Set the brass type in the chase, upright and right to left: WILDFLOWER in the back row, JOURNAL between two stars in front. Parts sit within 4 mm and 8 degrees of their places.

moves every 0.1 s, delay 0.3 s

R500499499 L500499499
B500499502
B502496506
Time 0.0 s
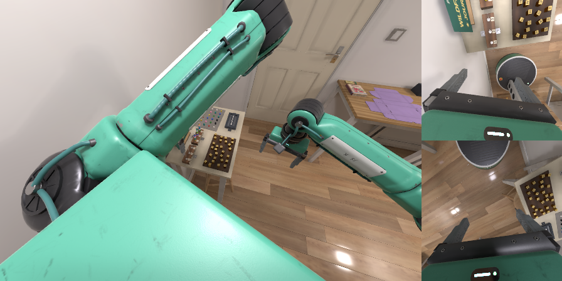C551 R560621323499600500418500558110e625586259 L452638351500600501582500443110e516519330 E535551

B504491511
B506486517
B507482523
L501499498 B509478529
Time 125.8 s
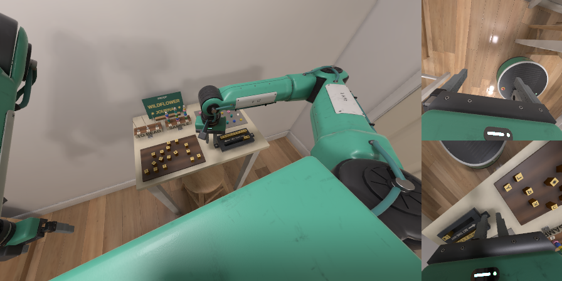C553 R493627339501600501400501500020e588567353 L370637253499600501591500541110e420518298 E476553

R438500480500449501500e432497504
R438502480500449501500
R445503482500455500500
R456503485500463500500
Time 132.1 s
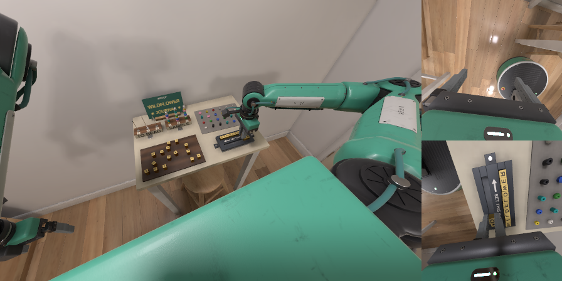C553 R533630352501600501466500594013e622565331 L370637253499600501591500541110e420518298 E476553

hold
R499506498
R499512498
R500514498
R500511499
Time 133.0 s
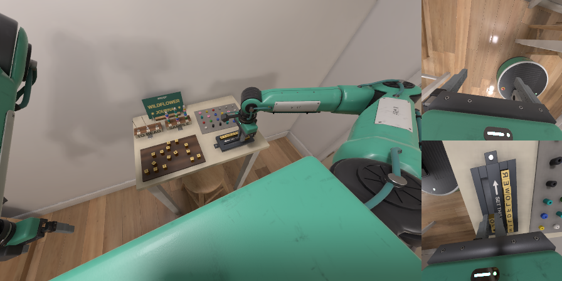C553 R532635351501600500466500594013e622566332 L370637253499600501591500541110e420518298 E476553

R502500500
hold
R500500499500500500500
hold
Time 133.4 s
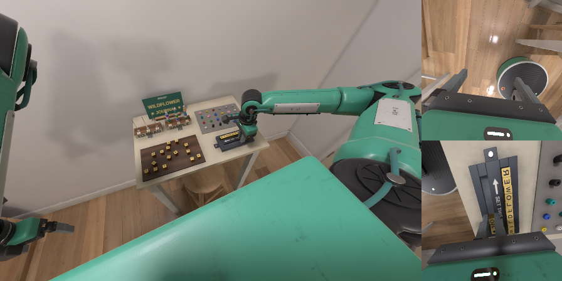C553 R533637352501600501466500594013e622567331 L370637253499600501591500541110e420518298 E476553

R500500499500500500510
R500500499500500500507
R500498499
R499488499
R497479498500499500500
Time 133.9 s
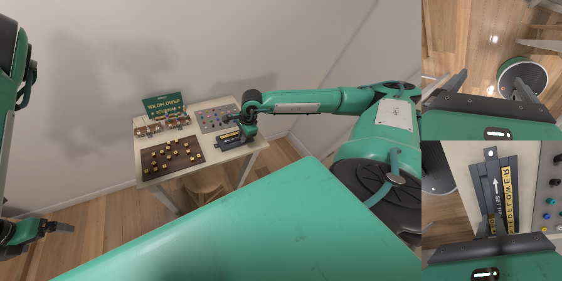C553 R533637352500600500466500594023e622567331 L370637253499600501591500541110e420518298 E476553

R487479495500494500500
R474485491500488500500
R459488486500482500500
R450488483500478500500e455501535
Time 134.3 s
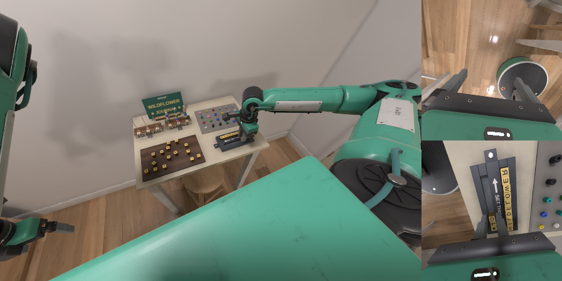C553 R533633352500600500465500594020e623566331 L370637253499600501591500541110e420518298 E476553

R445492481500475500500
R444496481500475500500
R444499481500475500500
R445499482500475500500
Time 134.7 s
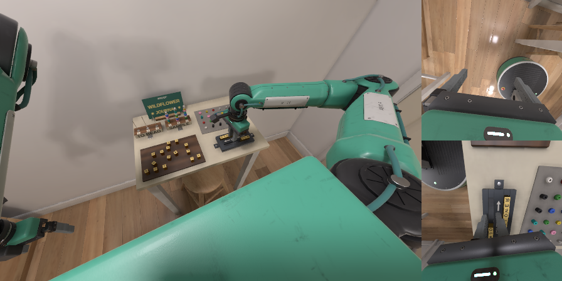C553 R518628347500600500444500583020e610567341 L370637253499600501591500541110e420519298 E476553

R445500482500475500500
R445500481500475500500e437502517
R444499481500475500500e436501513
R444499481500475501500e439499509
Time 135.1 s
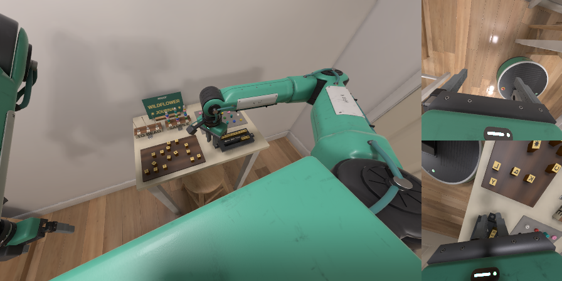C553 R495627339501600500418500558020e586569354 L370637253499600501591500541110e420519298 E476553

R445502481500475501500e439502504
R447503482500476500500
R455503485500480500500
R467503489500485501500
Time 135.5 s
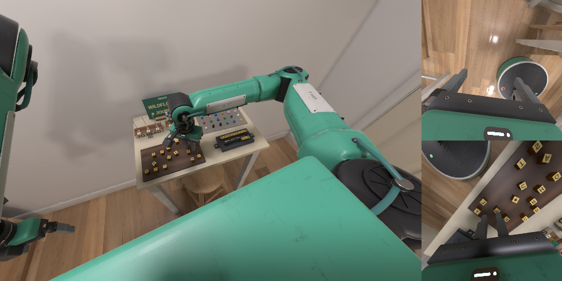C553 R472628332501600500403501525020e560570359 L370638253499600501591500541110e420519298 E476553

R482505494500491501500
R495508497
R501506499
hold
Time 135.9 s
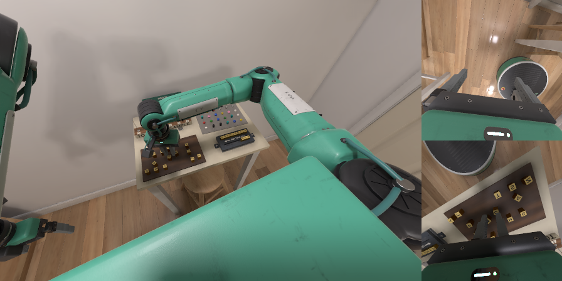C553 R453629325501600500400501495020e539571359 L371638253500600501591500541110e421519298 E476553

hold
hold
hold
R501499500
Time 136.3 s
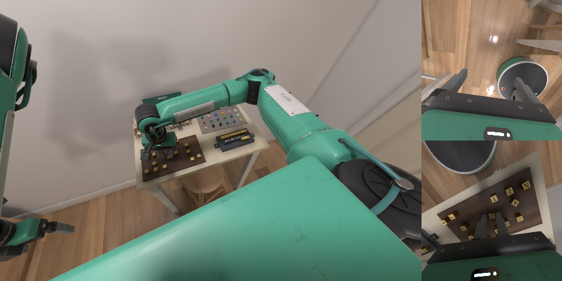C553 R451631325500600500400500492020e537572358 L371637253499600501591500541110e420519298 E476553

R502500500
R502500500
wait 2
R500502499
R500506499500499500500
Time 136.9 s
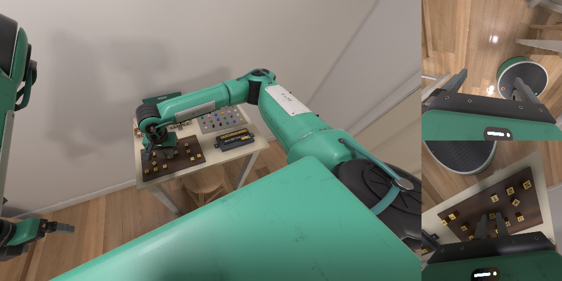C553 R452632325500600500400500493020e538572358 L371637253500600501591500541110e420519298 E476553

R500510499
R500511499
R500509499
R501505499
R501502499
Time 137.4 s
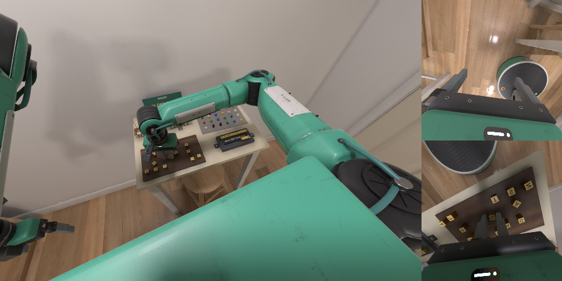C553 R451634325500600500400501492020e538573358 L371637253500600501591500541110e420519298 E476553

hold
hold
hold
R500499499500500500480
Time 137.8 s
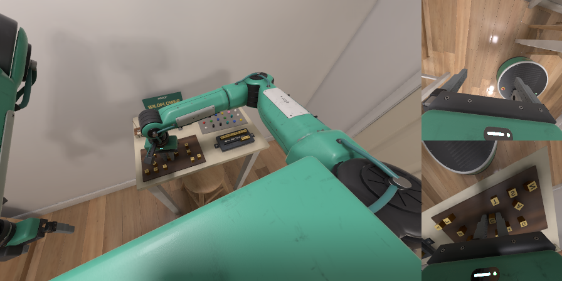C553 R451637325500600500400500492020e538575358 L371637253500600501591500541110e420519298 E476553

hold
hold
hold
R501496499
R501490499
